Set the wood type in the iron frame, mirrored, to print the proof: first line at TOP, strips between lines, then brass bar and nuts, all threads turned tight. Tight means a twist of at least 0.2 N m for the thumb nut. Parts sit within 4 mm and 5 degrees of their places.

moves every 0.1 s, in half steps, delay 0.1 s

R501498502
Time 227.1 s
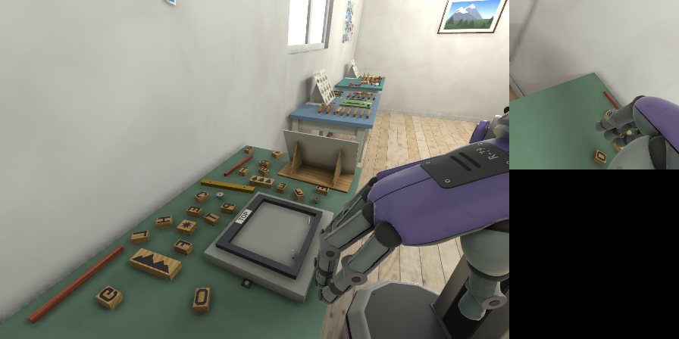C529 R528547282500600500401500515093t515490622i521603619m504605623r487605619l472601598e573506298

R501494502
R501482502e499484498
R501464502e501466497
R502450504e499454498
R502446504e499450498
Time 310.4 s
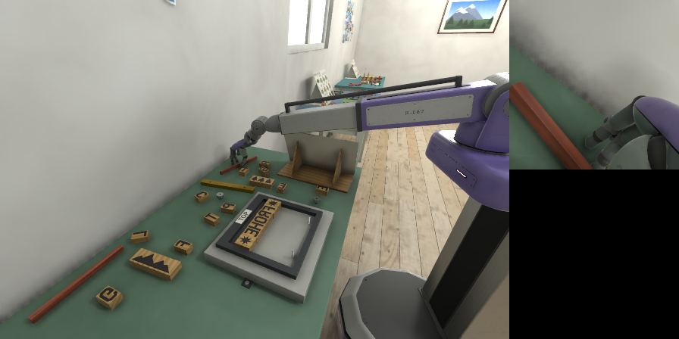C529 R480630505500600500415500552019t513532621i523579624m509552624r492528565l483531557e528574482

hold
hold
R501498502t500507498m500493497r500500499
Rt501499500m503499499r500500501l501500500
Rt501498500i500501500m502499500r499500500l500500499
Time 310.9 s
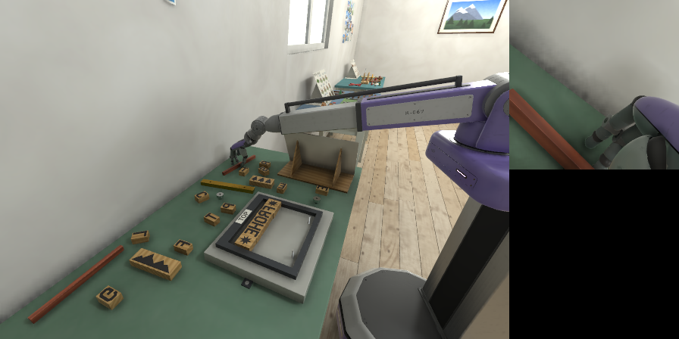C529 R480630505500600500415500552019t511532621i523579624m506554624r492528565l483531557e527574482

R502498499m501500500r500500499l499500500
Rt500499500i500502500m500501500r500500499l500500501
R500498500t500499500i500502500l500500501
R502498499t500495500i500506500m501505499r500500501
Rt501492500i500507500m500509499r500501505l501499505
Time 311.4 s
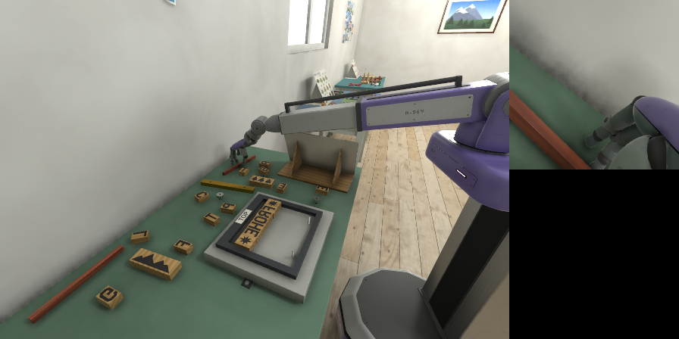C529 R480630506500600500415500552024t513529622i523581624m508555624r492528565l482531557e527574483

R505496497t502494500i500507499m499511499r500501506l500501509
Rt502497500m499509499l500501507
R504488500i500501500m500509500r500501503
R504478500m499508500r500501503l500500505
R501466502i500498500l500500505
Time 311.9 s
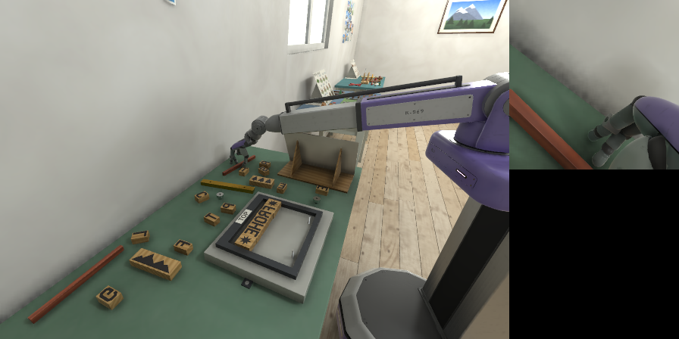C529 R481629505500600500415500552041t514522622i524588623m508569623r492530572l482531564e528572482

R497456502i500498500r499501503
R497448502i500498500r499501503
R499446498i500498500r499501503l500501502
R494456490498498501500i500498500
R490474483i500497500r500500501l501501502
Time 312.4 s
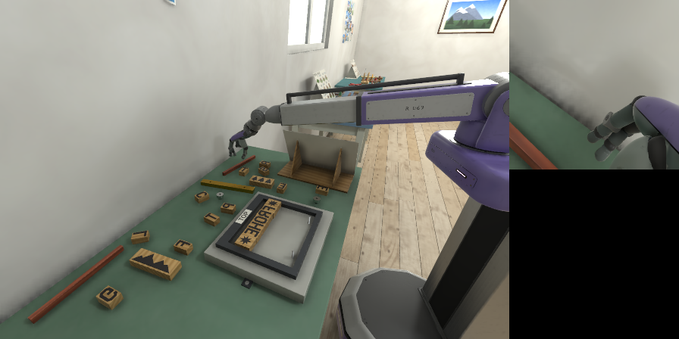C529 R480617505500600500415500552042t515522622i523585623m507573623r491531577l482531569e527562482

R492496486i500497500
R498516492i500497500
R502516499i500497500l500501501
Ri500497500
R503498501i500497500
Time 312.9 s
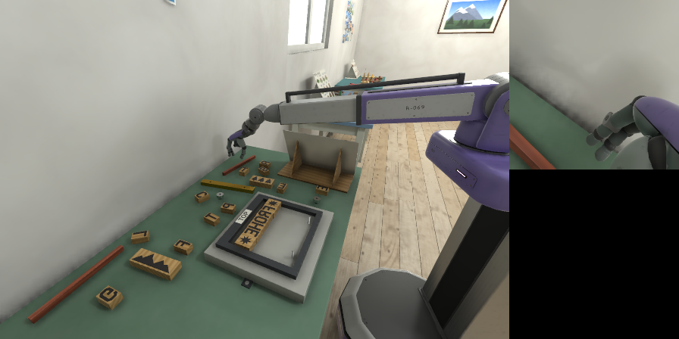C529 R478618503500600500414500552040t515522622i523581623m507573623r491531578l482532570e526563481

Ri500497500
Ri500497500
R504506503500502500500t500502500m500496500
R506518506500508500500t500504500i500495500m500495500
R509528509500512500500i500494500m500495500
R509530509500512500500t500504500i500494500m500495500
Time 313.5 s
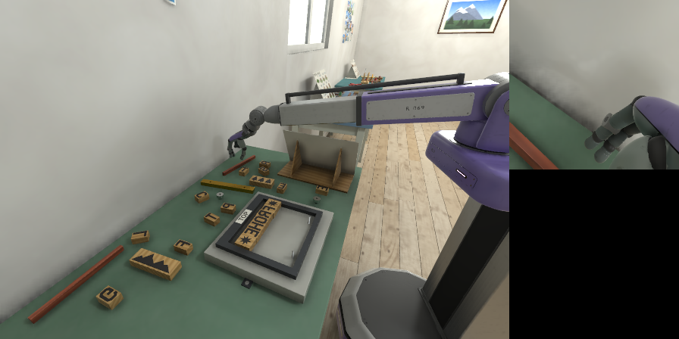C529 R479621504500600500416500555033t515524622i523575623m507569623r491531578l482532570e527566480

R510528510500510500500t500503500i500494500m500495500
R509524509502510499500t500503500i500494500m500495500
R508522507502510499500t500504500i500494500m500495500
R504518503t500504500i500494500m500495500
R503514501t500504500i500494499m500495500
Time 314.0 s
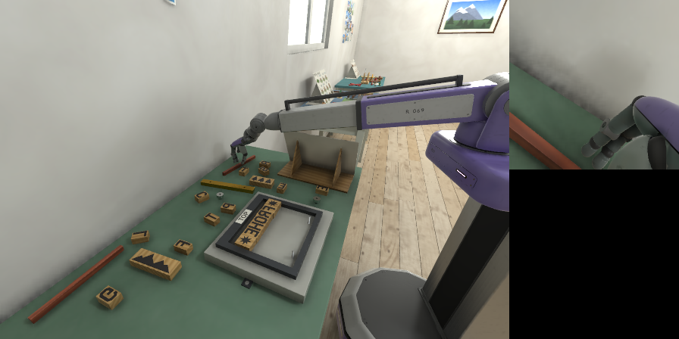C529 R481628506500600500422500562019t515529622i523566623m507562623r491531578l482532570e527572480

R503510501t500504500i500494499m500495500
R503506501t500504500m500495500
Rt500505500m500495500
R502500499t500499500i500497500m499500500
Ri500496499
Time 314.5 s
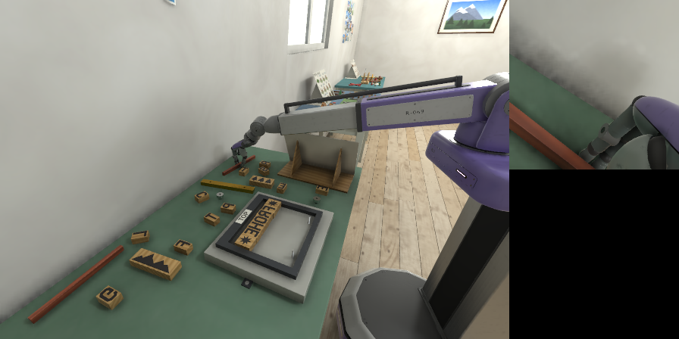C529 R481630506500600500422500562010t515533623i523558622m507557624r491531578l482532570e527574480

Ri500496499
Ri500498499m500500499
Rt501509498m500495498r500500499l501500499
Rt502516495i499496499m500492497r500499496l501499496
Rt502521492i498493498m500490496l502499496
